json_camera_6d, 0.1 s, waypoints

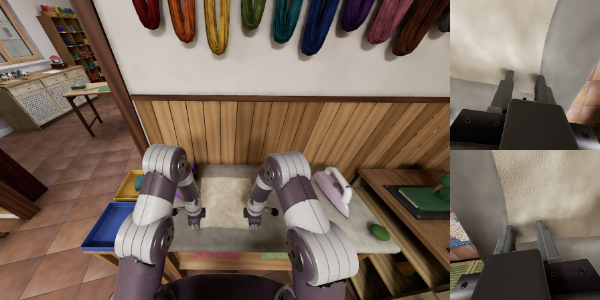R 130 361 744, 0 78 63, 0 -63 78, 36. L -136 360 744, 0 77 63, 0 63 -77, 36. Base. Camera 1626, 1 -78 -63
{"right": {"position": [0.130, 0.361, 0.744], "rotation": [-1.000, -0.003, -0.003, 0.000, -0.626, 0.780], "gripper": 0.036}, "left": {"position": [-0.136, 0.360, 0.744], "rotation": [1.000, 0.002, 0.004, 0.002, 0.634, -0.774], "gripper": 0.036}, "base": [0.000, 0.000, 0.000]}

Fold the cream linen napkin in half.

{"right": {"position": [0.130, 0.363, 0.745], "rotation": [-1.000, 0.005, -0.012, -0.013, -0.624, 0.781], "gripper": 0.036}, "left": {"position": [-0.136, 0.362, 0.745], "rotation": [1.000, 0.000, 0.014, 0.011, 0.629, -0.777], "gripper": 0.036}, "base": [0.000, -0.001, 0.000]}
